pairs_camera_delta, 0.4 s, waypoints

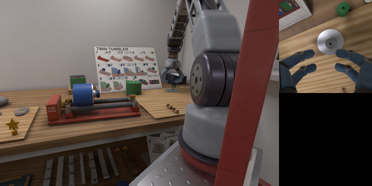R 193 -60 1022, -3 97 24, 100 2 4, 45, tips 18 -31 132, 18 30 131, -18 30 131, -18 -30 131. Base. Camera 290, 3 -96 -28

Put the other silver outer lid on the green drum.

position x=+14 y=+24 z=+12 rotation rx=+0.3 ry=+0.1 rz=-0.3 grip=-1 thumb thumb_x=+0 thumb_y=-1 thumb_z=+0 index index_x=+0 index_y=-2 index_z=+0 middle middle_x=+0 middle_y=-1 middle_z=+0 ring ring_x=+0 ring_y=+1 ring_z=+0 | base forward=+0 left=+0 turn_left=+0.0
